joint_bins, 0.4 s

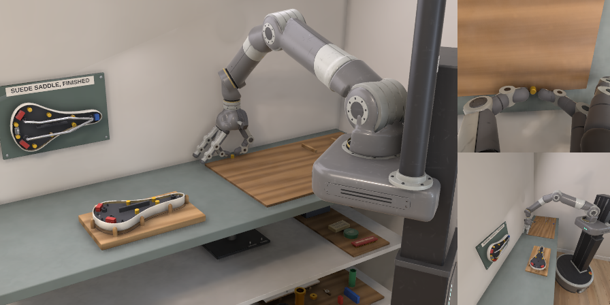R joints 30 66 -7 63 -8 60 -106, 640 -391 21, 0 0 -100, 62 78 0, 16, tips 0 -21 158, 30 123 159, 0 18 160, -30 125 157. Torso joints 862. Base. Camera -241 1350 803, 42 -83 -37, -89 -46 -1

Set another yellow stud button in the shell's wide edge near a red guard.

128 128 128 127 128 128 128 10 128 132 128 128 128 128 128 124 128 128 128 128 128 128 128 128
